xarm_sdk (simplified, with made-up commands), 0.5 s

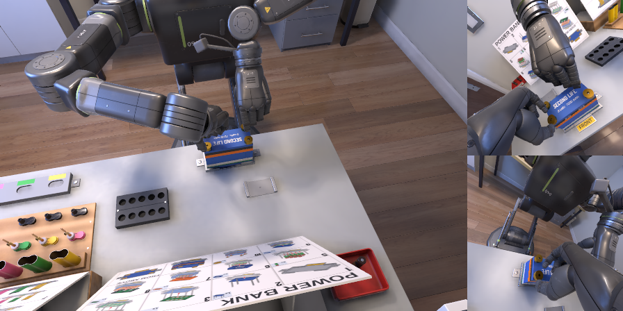R 455 -53 120, 0 1 -100, -92 39 0, 15, tips 15 26 124, 16 68 125, 6 44 74, -10 40 66, -21 39 60. L 415 53 119, 0 0 -100, -100 6 0, 14, tips 15 -26 124, 15 -68 126, 7 -43 74, -10 -40 66, -21 -39 59. Base. Camera 899 -53 669, -57 8 -82, 19 98 -3
right.set_servo_cartesian([455.2, -53.2, 119.7, 179.8, 0.4, -113.2])
right.set_gripper_position(131)
right.move_thumb(14.9, 26.1, 124.3)
right.move_index(15.6, 67.8, 125.0)
right.move_middle(6.3, 44.0, 73.8)
right.move_ring(-9.8, 40.1, 65.8)
right.move_little(-20.9, 38.8, 59.7)
left.set_servo_cartesian([414.9, 52.6, 119.3, 179.8, -0.2, -93.3])
left.set_gripper_position(128)
left.move_thumb(15.5, -26.2, 124.2)
left.move_index(15.0, -67.8, 125.6)
left.move_middle(6.6, -43.3, 74.1)
left.move_ring(-9.5, -40.1, 65.6)
left.move_little(-21.2, -39.0, 59.2)
base.move(0.0, 0.0, 0.0)

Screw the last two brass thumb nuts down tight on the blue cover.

right.set_servo_cartesian([454.5, -52.9, 106.5, 180.0, 0.0, -83.4])
right.set_gripper_position(132)
right.move_thumb(15.1, 26.7, 124.2)
right.move_index(15.5, 66.7, 124.9)
right.move_middle(6.3, 44.1, 73.4)
right.move_ring(-9.9, 40.1, 65.7)
right.move_little(-20.7, 38.6, 59.7)
left.set_servo_cartesian([414.5, 52.1, 106.8, 180.1, -0.3, -63.1])
left.move_thumb(15.3, -26.1, 124.2)
left.move_index(14.9, -67.2, 125.5)
left.move_middle(6.5, -43.4, 73.7)
left.move_ring(-9.6, -39.4, 65.7)
left.move_little(-21.7, -38.7, 58.5)
